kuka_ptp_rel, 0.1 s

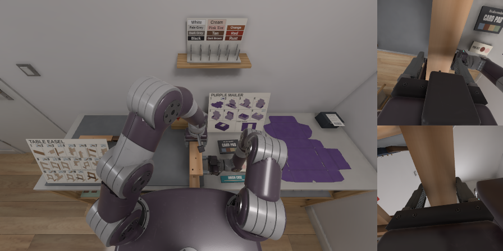R joints 17 70 52 64 -106 -88 -6, 324 -48 140, 2 100 -1, -100 2 0, 70. L joints -37 36 0 113 -4 28 39, 382 -46 278, 7 -1 -100, -3 -100 1, 78. Torso joints 853. Base. Head -1 53. Camera 17 -3 921, 60 -1 -80, -2 -100 0

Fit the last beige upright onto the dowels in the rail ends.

R: GRIP(59.3)
L: PTP_REL {A1 0.47, A2 -0.36, A3 -0.70, A4 -0.98, A5 -0.30, A6 1.64, A7 -0.29}
L: GRIP(70.7)
